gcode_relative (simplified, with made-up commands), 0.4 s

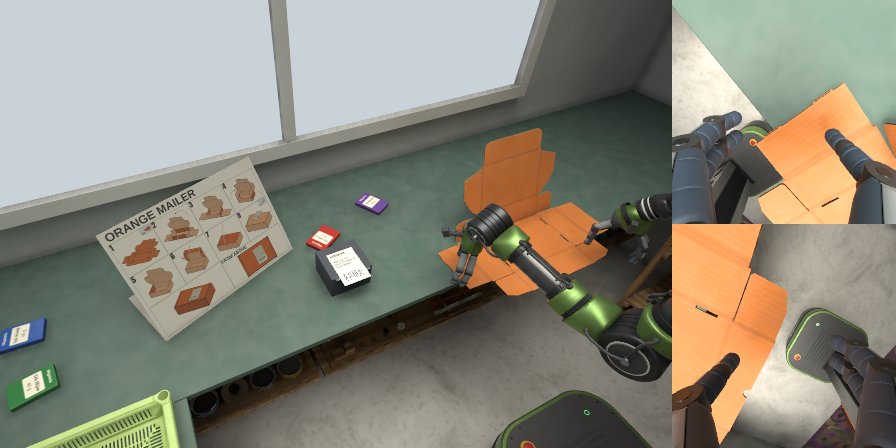R 378 -132 865, 3 -1 -100, -85 -53 -2, 98, tips 0 -58 146, 12 57 147, -12 57 147. L 520 276 844, 6 9 -99, 75 -66 -1, 91, tips 0 55 146, 12 -53 147, -12 -53 147. Base. Camera 7 896 1685, 66 -31 -68, -43 -90 0

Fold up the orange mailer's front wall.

T1 G91 G1 X-28.8 Y18.7 Z-37.5 A-3.0 B-16.2 C13.4 S99.0
T2 G91 G1 X20.1 Y-96.7 Z-1.0 A6.9 B-7.6 C-20.8 S85.9
T2 M100 (thumb) 0.0 -0.1 0.1
T2 M100 (index) 0.0 0.9 0.0
T2 M100 (middle) 0.0 1.6 -0.5
